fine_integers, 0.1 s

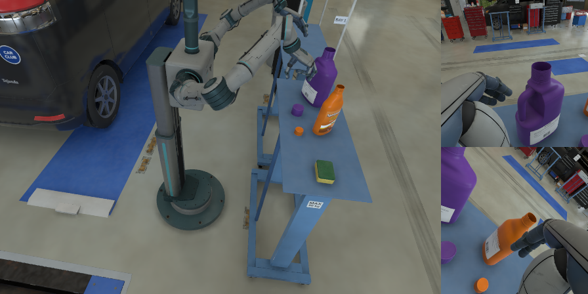R 529 -104 1272, 0 -1 -100, 99 13 0, 70, tips 15 5 122, 23 90 123, 6 90 123, -9 31 78, -19 32 70. L 504 237 1295, 19 -54 -82, -97 -24 -7, 93, tips 15 8 121, 21 -107 117, 4 -110 119, -13 -112 116, -28 -107 95. Camera 373 -1104 1845, -10 68 -73, 98 19 4
52896,-10449,127241,20630,23590,-45,6976,1515,523,12225,2349,8985,12274,597,9013,12302,-854,3113,7810,-1870,3190,7043,50427,23730,129529,21320,-17067,7226,9310,1482,849,12093,2121,-10680,11672,400,-10958,11927,-1256,-11170,11602,-2842,-10724,9455

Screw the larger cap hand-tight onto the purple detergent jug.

54244,-7834,123443,20264,23914,-40,7035,1520,476,12224,2352,9017,12273,593,9038,12302,-857,3113,7811,-1831,3207,7066,52985,24475,125025,20933,-15849,8531,9149,1488,669,12043,2121,-10500,11726,401,-10815,12006,-1260,-11229,11563,-2848,-10720,9461
